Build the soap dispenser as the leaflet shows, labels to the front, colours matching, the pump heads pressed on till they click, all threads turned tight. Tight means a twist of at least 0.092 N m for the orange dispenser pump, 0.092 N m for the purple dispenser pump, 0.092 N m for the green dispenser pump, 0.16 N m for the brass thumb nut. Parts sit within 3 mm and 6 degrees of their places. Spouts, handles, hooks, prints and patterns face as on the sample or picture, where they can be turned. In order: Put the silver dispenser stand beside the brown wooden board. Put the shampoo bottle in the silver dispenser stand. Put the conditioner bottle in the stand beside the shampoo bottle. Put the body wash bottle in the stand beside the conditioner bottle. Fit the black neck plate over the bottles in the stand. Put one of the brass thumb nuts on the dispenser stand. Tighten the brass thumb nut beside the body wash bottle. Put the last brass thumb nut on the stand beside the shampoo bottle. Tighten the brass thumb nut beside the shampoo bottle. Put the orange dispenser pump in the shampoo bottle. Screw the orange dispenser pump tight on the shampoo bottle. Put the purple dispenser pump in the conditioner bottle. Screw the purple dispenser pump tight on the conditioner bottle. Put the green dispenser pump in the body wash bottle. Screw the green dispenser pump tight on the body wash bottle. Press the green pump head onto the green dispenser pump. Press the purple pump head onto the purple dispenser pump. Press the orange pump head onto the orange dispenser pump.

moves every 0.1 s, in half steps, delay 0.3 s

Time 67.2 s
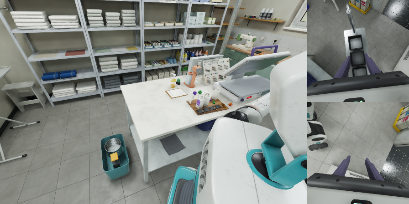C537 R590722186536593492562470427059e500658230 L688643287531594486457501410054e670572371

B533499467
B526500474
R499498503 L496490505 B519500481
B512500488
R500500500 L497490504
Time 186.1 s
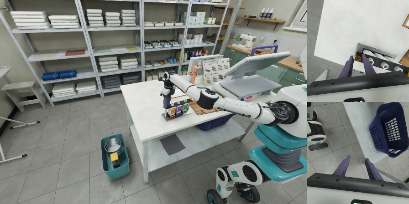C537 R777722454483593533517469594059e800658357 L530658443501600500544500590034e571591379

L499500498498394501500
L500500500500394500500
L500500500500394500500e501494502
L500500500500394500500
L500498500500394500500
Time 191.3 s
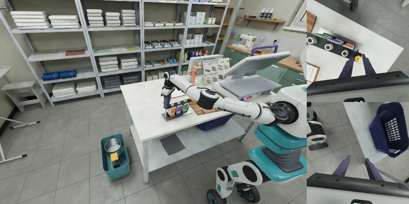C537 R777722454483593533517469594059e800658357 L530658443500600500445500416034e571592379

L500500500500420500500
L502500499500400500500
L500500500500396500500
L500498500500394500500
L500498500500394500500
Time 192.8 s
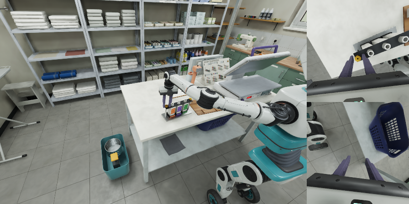C537 R777722454483593533517469594059e800658357 L530658443500600500592500539034e571592380

L499502498500394500500
L500500500500394500500
L500500500498394501500
L500500500498394501500
L500500500500394500500
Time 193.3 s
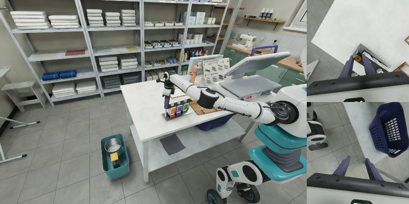C537 R777722454483593533517469594059e800658357 L530658443501600500505500600034e571591379

L500500500500396500500e502494499
L500500500500396500500
L501498502500394500500
L500500500500394500500
L500500500500396500500
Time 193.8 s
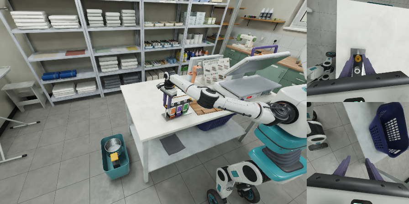C537 R777722454483593533517469594059e800658357 L530658443500600500424500565034e571591380

L500500500500430500500
L500500500500474500500
hold
L500500500500500500487
hold
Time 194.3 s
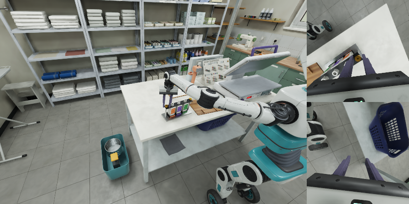C537 R777722454483593533517469594059e800658357 L530658443500600500400500498034e571591379

hold
hold
L500500500500504500500
L500500500500538500500
L500500500500580500500e501494502
L500500500500600500500
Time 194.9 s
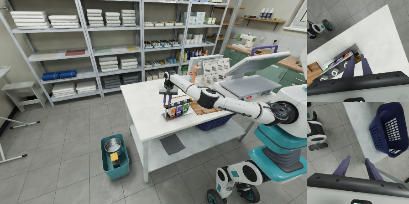C537 R777722454483593533517469594059e800658357 L530658443500600500400500504023e571591379

L500500500500604500500
L500500500500606500500
L500500500500606500500
L500500500500606500500
L500500500500606500500
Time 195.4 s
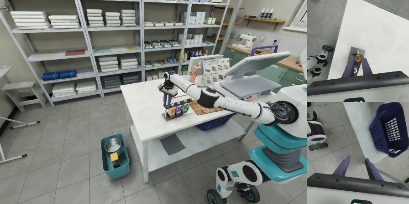C537 R777722454483593533517469594059e800658357 L530658443500600500438500578023e571591379

L500500500500606500500
L500500500500606500500
L500500500500606500500e502494499
L500500500500606500500
L500500500500606500500
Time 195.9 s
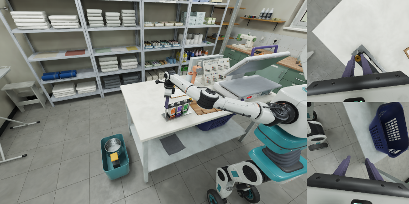C537 R777722454483593533517469594059e800658357 L530658443500600500543500590023e571592380

L500500500500606500500
L500500500500606500500
L500500500500606500500
L500500500500606500500
L500500500500606500500
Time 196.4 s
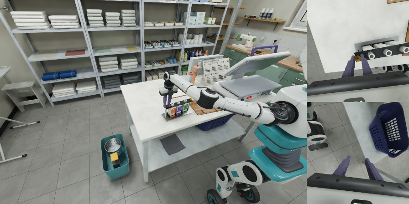C537 R777722454483593533517469594059e800658357 L530658443500600500598500520023e571592380

L500500500500606500500e500496500
L500500500500606500500
L500500500500606500500
L500500500500606500500
L500500500500606500500
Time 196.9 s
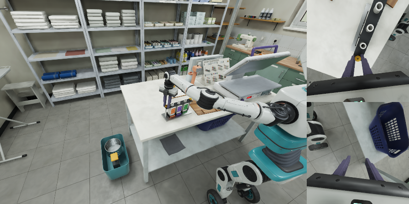C537 R777722454483593533517470594059e800658357 L530658443500600500561500421023e571592379

L500500500500606500500
L500500500500606500500
L500500500500604500500e499498503
L500500500500570500500
L500500500500526500500
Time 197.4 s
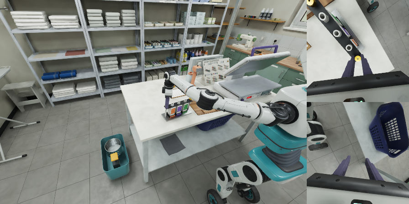C537 R777722454483593533517469594059e800658357 L530658443500600500474500403023e570593379

hold
hold
L500500500500500500511
hold
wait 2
L500500500500482500500
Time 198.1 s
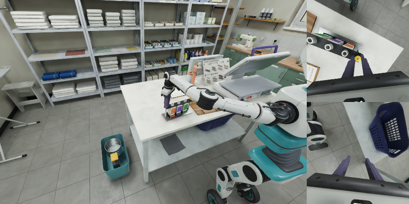C537 R777722454483593533517469594059e800658357 L530658443500600500445500416023e570593379

L500500500500440500500
L500500500500408500500
L500500500500396500500
L500500500500394500500e501494502
L500500500500394500500
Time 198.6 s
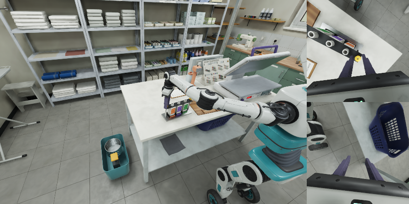C537 R777722454483593533517469594059e800658357 L530658443500600500473500404034e570593379

L500498500500394500500
L500500500500394500500
L500502500500394500500
L500500500500394500500
L500500500500396500500e502492499
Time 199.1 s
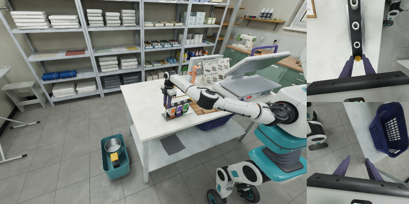C537 R777722454483593533517469594059e800658357 L530658443500600500575500434034e571592379

L500500500500396500500
L500498500500394500500
L500500500500394500500
L500500500500394500500
L500500500500394500500
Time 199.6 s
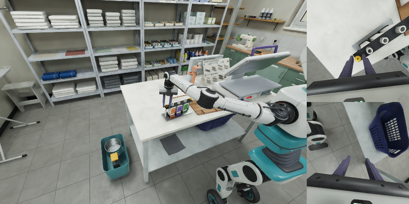C537 R777722454483593533517469594059e800658357 L530658443500600500598500519034e571592380

L499500498500394500500
L500500500500394500500
L500500500500394500500e500494500
L500500500498394501500
L500500500498394501500
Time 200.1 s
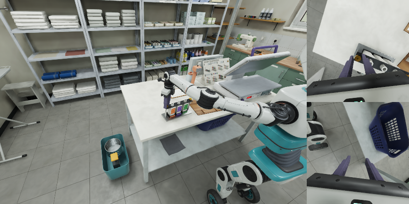C537 R777722454483593533517469594059e800658357 L530658443500600500535500594034e571592379

L500502500500394500500
L500500500500394500500
L500500500500394500500
L500500500500394500500e502492499
L500500500500394500500
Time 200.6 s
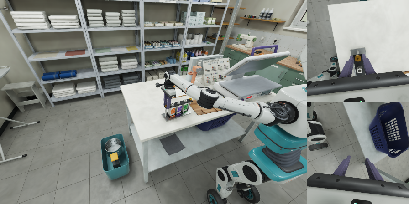C537 R777722454483593533517469594059e800658357 L530658443500600500439500579034e571591380

L501498502500412500500
L500500500500454500500
hold
hold
L502500499500500500487
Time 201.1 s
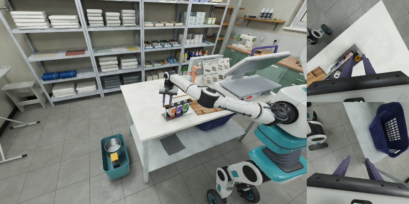C537 R777722454483593533517469594059e800658357 L530658443500600500400500501034e571590380

hold
L500500500
hold
hold
hold
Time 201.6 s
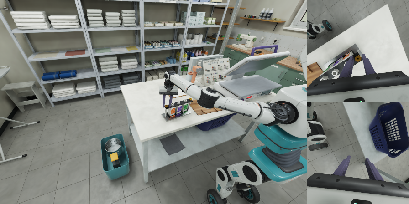C537 R777722454483593533517469594059e800658357 L530658443500600500400500499034e571590379

L500500500500516500500
L500500500500556500500
L500500500500588500500
L500500500500598500500
L500500500500600500500
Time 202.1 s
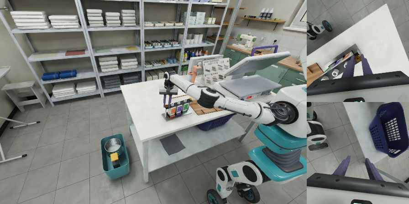C537 R777722454483593533517469594059e800658357 L530658443500600500400500510024e571591379

L500500500500600500500
L500500500500600500500e501494502
L500500500500600500500
L502500499500600500500
L502500499500600500500
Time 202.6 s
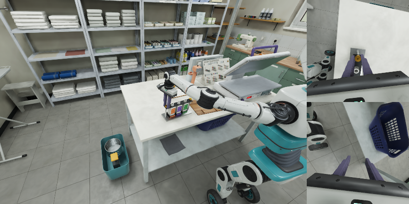C537 R777722454483593533517469594059e800658357 L530658443500600500450500586024e571591379

L502500499500600500500
L502500499500600500500
L502500499500600500500
L502500499500600500500
L502500499500600500500
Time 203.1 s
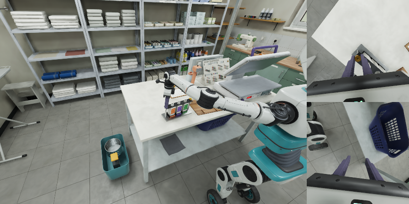C537 R777722454483593533517469594059e800658357 L530658443500600500542500591024e571592379

L502500499500600500500e499494503
L500500500500600500497
L499500503500600500500
L500500500500600500500
L500500500500600500500
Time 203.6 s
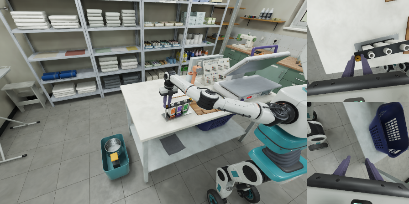C537 R777722454483593533517469594059e800658357 L530658443500600500598500517023e571592379

L500500500500600500500
L500500500500602500500
L501500502500602500500
L500500500500600500500
L500500500500600500500e501494502
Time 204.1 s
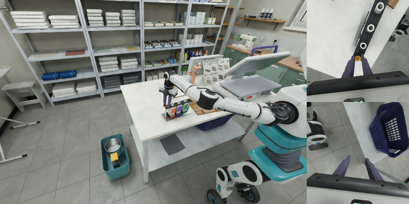C537 R777722454483593533517469594059e800658357 L530658443500600500563500423023e570593379

L500500500500600500500
L500500500500584500500
L500500500500546500500
hold
hold
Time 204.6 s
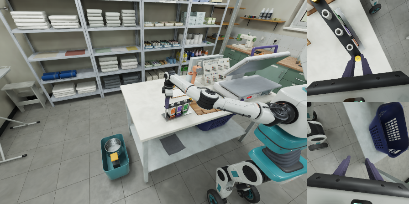C537 R777722454483593533517469594059e800658357 L530658443500600500478500402024e571592380

L500500500500500500490
hold
hold
hold
L500500500500506500500
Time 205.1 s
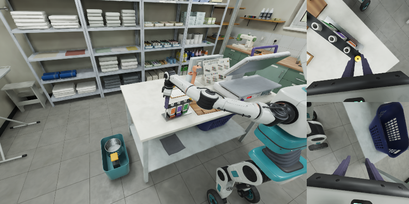C537 R777722454483593533517469594059e800658357 L530658443500600500472500404023e571592380

L500500500500518500500
L500500500500522500500
L500500500500514500500
hold
hold
